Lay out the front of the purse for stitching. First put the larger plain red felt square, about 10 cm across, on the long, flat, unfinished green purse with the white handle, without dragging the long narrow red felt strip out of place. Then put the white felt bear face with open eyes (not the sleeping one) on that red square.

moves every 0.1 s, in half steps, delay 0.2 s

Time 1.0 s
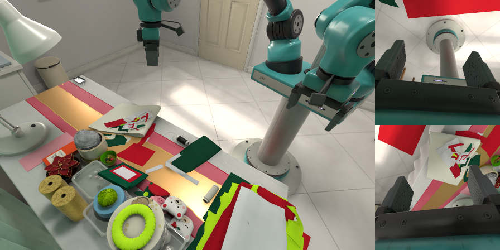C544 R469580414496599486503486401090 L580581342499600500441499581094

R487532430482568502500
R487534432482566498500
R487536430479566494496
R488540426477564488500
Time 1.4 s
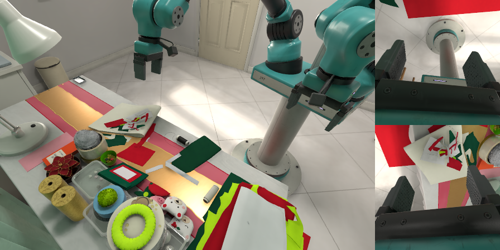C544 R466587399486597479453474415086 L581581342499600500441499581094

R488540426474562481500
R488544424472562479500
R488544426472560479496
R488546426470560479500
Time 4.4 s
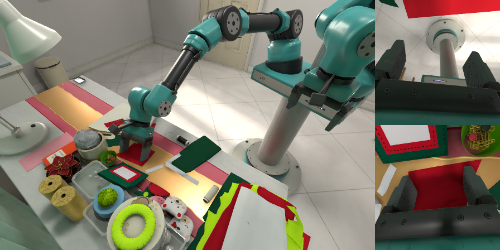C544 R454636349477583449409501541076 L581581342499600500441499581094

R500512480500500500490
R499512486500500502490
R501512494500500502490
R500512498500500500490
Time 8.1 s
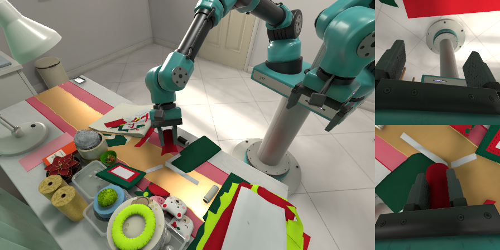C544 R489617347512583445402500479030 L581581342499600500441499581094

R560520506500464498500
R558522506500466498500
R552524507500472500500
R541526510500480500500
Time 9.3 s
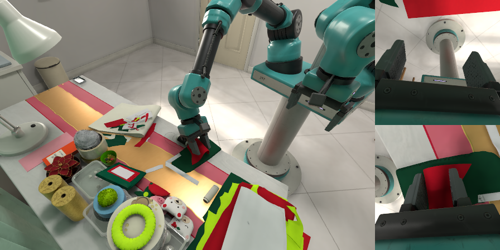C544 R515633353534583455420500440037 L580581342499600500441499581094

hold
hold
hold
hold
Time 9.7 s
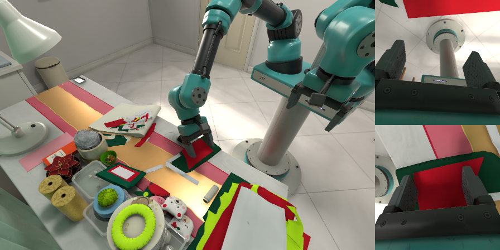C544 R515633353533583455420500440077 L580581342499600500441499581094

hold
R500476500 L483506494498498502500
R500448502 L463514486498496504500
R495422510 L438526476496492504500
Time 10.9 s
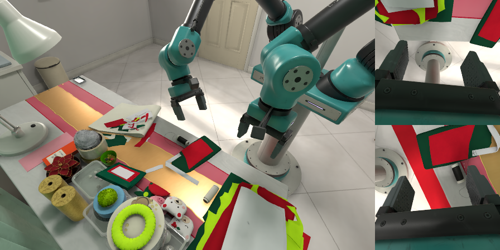C544 R505608376533583455420499440085 L544595329491599490429501571086

R465474583 L403538462491490509496
R476480562 L403538462491488509500
R484486539 L401538462491488509500
R492494517 L401540462491488507500
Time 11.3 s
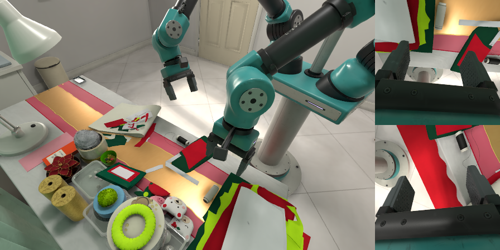C544 R498601395533583454420499440085 L523603321487598483424501565082

L405544462491490507500
L425560464493492507500
L447576468
L470570475496498502500
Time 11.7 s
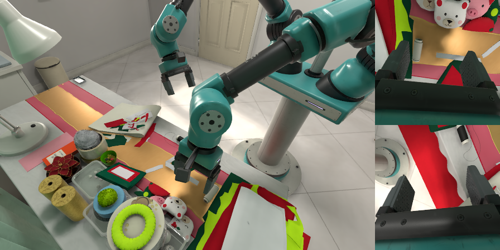C544 R497600398533583455420500440085 L502613313483596476418500558082

L484554482
L493528491
L498510498
hold
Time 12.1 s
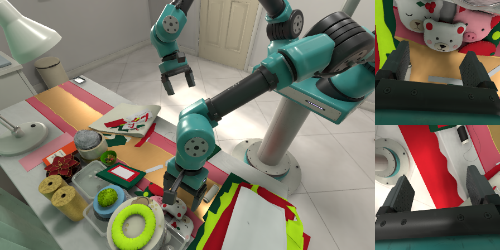C544 R497600398533583455420500440085 L496626308483595474417500556082

hold
L492510503500500500492
L483520504500498500500
L484528502
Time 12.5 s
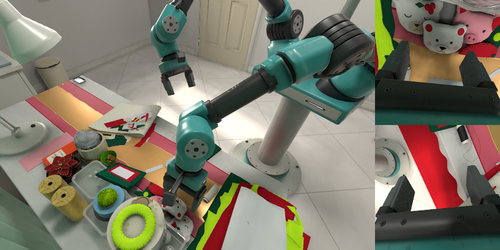C544 R497600398533583455420500440085 L496627308483595474418500557082

L490530495
L495530491
L497526494
L498516498
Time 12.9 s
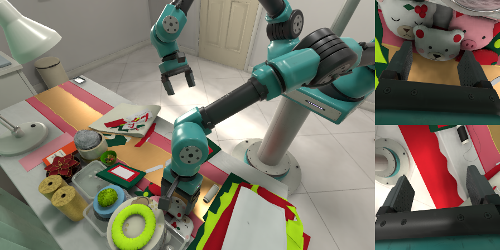C544 R497600398533583455420500440085 L493632308483595474417500556074

hold
hold
L500502498500500500481
hold
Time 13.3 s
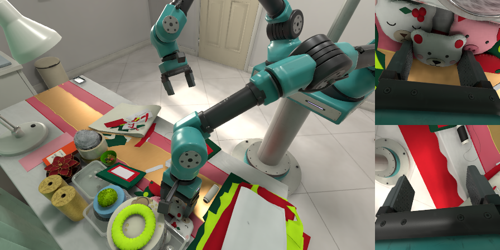C544 R497600398533583455420500440085 L493635307483595474417500556074

hold
L502504500
L502502500
L504486504
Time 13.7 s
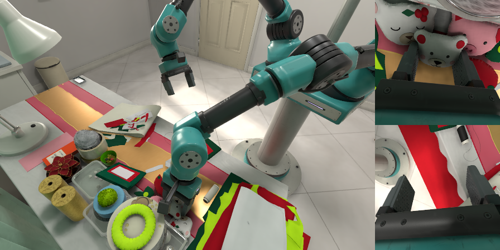C544 R497600398533583455420500440085 L493635307482595474417500556056

L509466513
R500500502 L510450517
L510452517
L507466511
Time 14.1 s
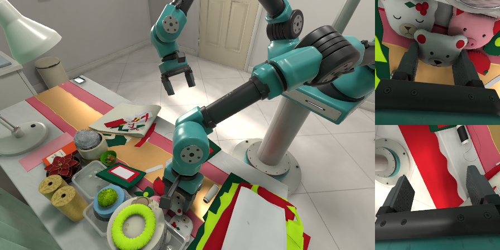C544 R497600398533583455420500440085 L494632308482595474417500556056

hold
L502500500
hold
hold
L505498515502502498500
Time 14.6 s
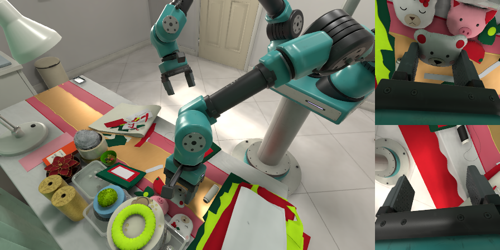C544 R497600398533583455420500440085 L495625311483595474417500556056

L512494535507506495500
L520488560509510491500
L526484581513514489500
L529488593515516488500
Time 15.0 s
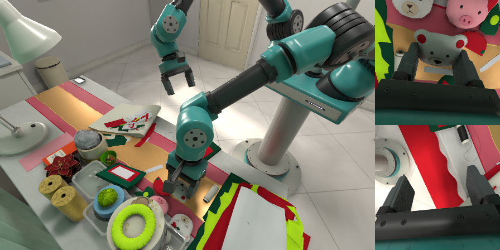C544 R497600398533583455420500440085 L497624316484596478419500558056

L530496596515516488500
L532504598515518488500
L532512596516518486500
L529518587514516485500
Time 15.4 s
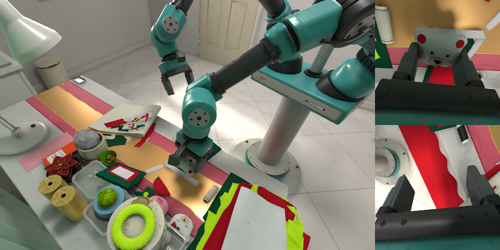C544 R497600398533583455420500440085 L504622336491599489427501568056

L524522575513514489500
L519528550509510493500
L509534527504504496500
L503538510
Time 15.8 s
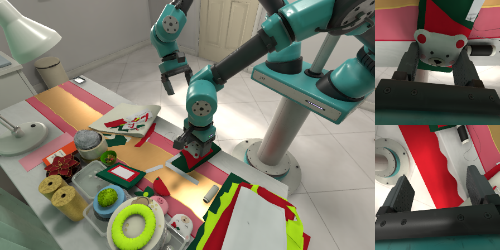C544 R497600398533583455420500440085 L509626352498600498434500575056

L502536502502500500512
L500524500
L498508500500500500500
hold
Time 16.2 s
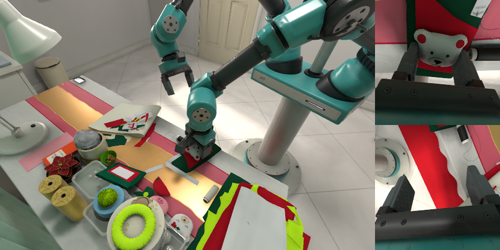C544 R497600398533583455420500440085 L511633356500600500436500577056

hold
hold
L500480500
L498458498
L493440493498500500497
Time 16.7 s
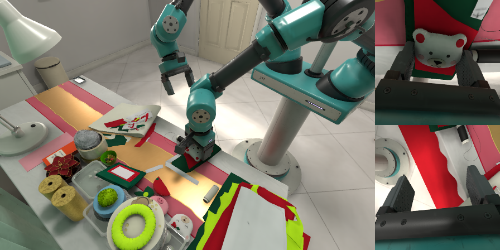C544 R497600398533583455420500440085 L511634356500600500436500577068

L480436484496500504475
L452460459491498511500
L426490436484496518462
L413506427480496522500
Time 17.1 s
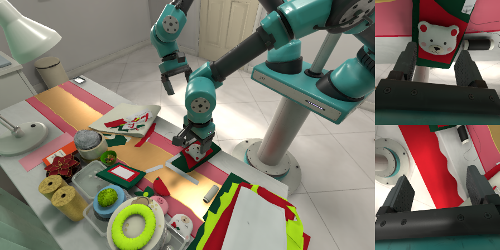C544 R497600398533583455420500440085 L508623354499600499436500577058

L411508426480496522467
L415522429482496520500
L424536438486498517478
L444544456
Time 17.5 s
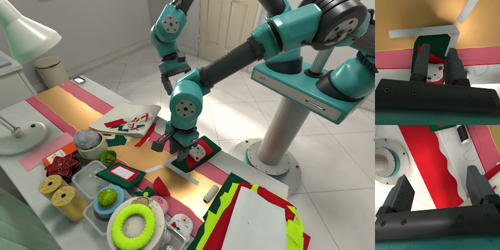C544 R497600398533583455420500440085 L491622340484598486433500575022

L467544472496500504500
L485528486
L494512495
hold
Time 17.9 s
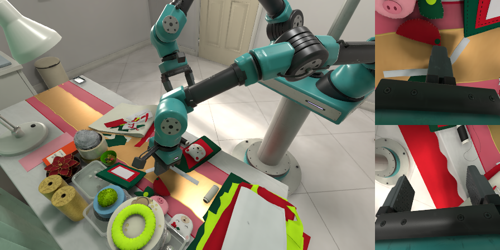C544 R497600398533583455420500440085 L479629330478595480433500574000

hold
L500506500498500504500
L498512500495500506500
L498514498495500506500
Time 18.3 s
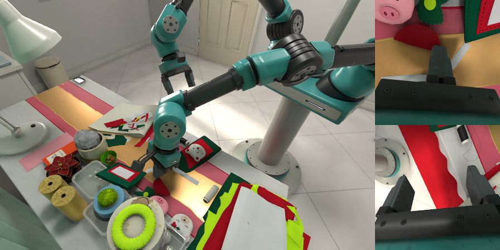C544 R497600398533583455420500440085 L478631329477595479433500574000

L498514498495500506500
L496510498495498506500
L492506497496496504500
L490502497498496502500
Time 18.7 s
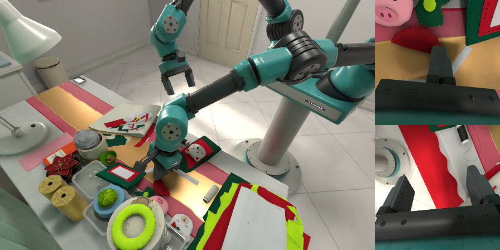C544 R497600398533583455420500440085 L478634329474594476433500574000

L490500495500494502500
L490500495498494502500
L490502495498494502500
L488500495498494502500
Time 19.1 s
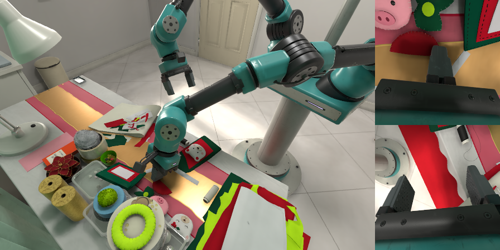C544 R497600398533583455420500440085 L476634328472592473430500571000

L489500493498494500500
L489500493498494500500
L491500493498496502500
L494500497500498502500
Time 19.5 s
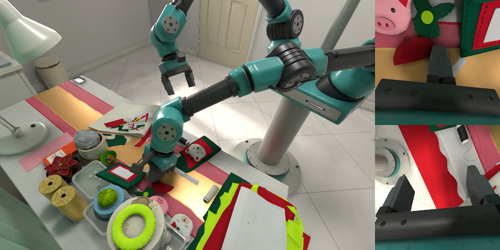C544 R497600398533583455420500440085 L474635327473592471427500568000

hold
L500500500
hold
hold
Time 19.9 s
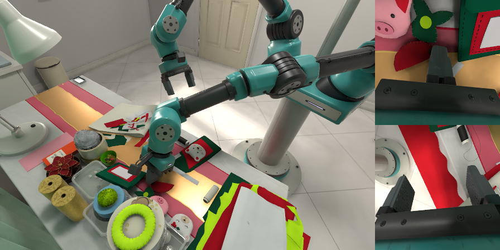C544 R497600398533583455420500440085 L472634326473591470425500567000

L504496502500494500510
L509492507500490500516
L511488507500490500500
L513490507500490500515
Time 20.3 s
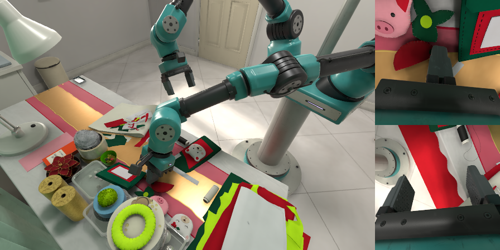C544 R497600398533583455420500440085 L473634326473591469424500565000

L516494504500490500500
L516496500500490500507
L518498498500490500500
L520498498500490500507
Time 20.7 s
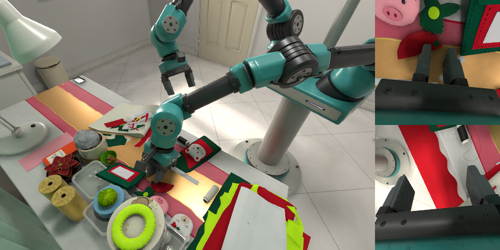C544 R497600398533583455420500440085 L475632328476591467419500559023

L519500496500490500500
L514504497500492500500
L508510497
L503514494500498500500
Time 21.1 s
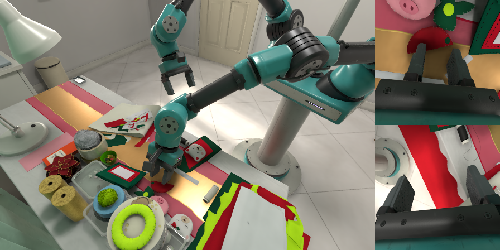C544 R497600398533583455420500440085 L479632327478591465415500553037

L497512492
L493504489
L491502487
L491502487
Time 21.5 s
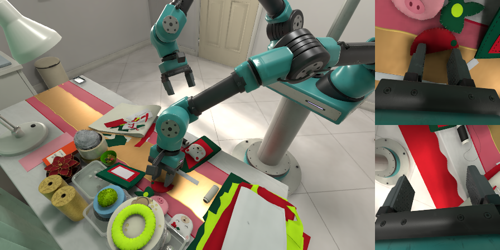C544 R497600398533583455420500440085 L480634326479591465414500551037

L493500489
L498502496
hold
hold
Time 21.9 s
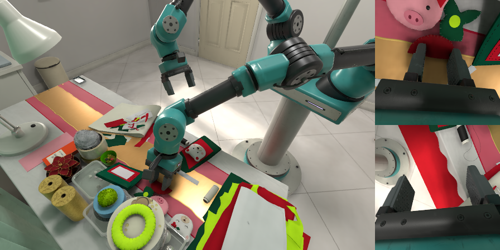C544 R497600398533583455420500440085 L479635323479591465414500551037

L502482502
L503460506500500500512
L513444507
L525438509500500500528
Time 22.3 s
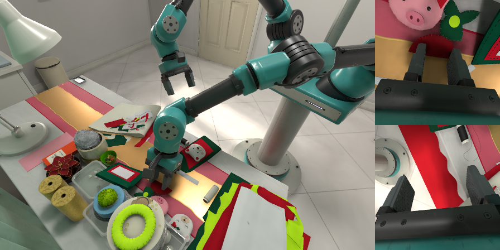C544 R497600398533583455420500440085 L479632323479591465414500551037

L544430505504504496500
L560426504509508493522
L574430502513512491500
L582438500517516488515
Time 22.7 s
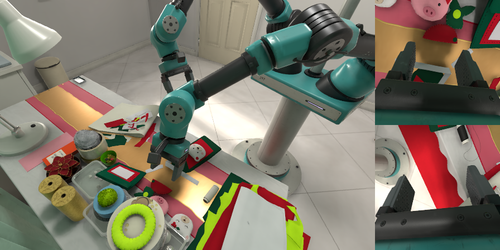C544 R497600398533583455420500440085 L486618325480592467415500553070

L587444497520516486500
L581450498520516486507
L562460498515512490500
L540474498509508491500
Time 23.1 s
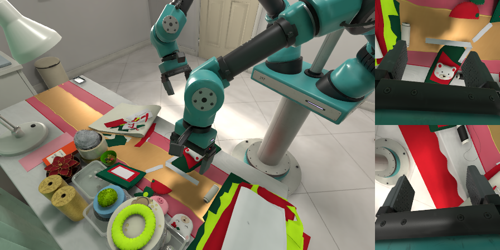C544 R497600398533583455420500440085 L504605325485597480422500562093

L520488500505504494500
hold
hold
hold
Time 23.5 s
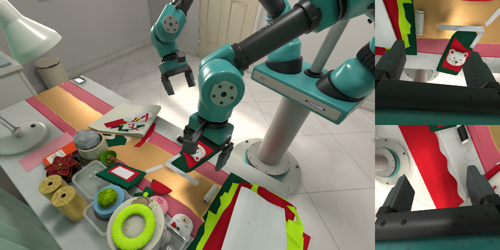C544 R497600398533583455420500440085 L511600325488598486425500566094

hold
hold
hold
hold
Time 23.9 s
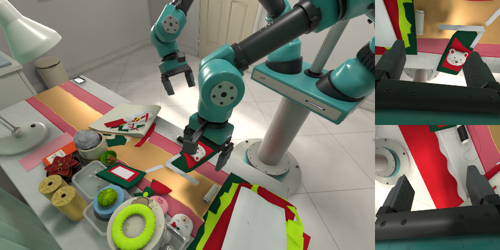C544 R497600398533583455420500440085 L511600325488598487425500566094

hold
hold
hold
hold
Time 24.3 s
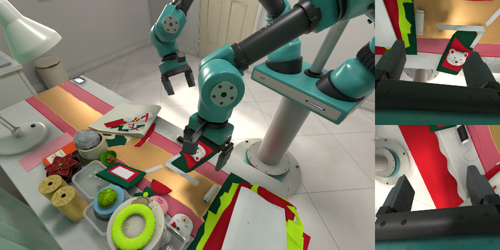C544 R497600398533583455420500440085 L511600325489598487425500566094

done
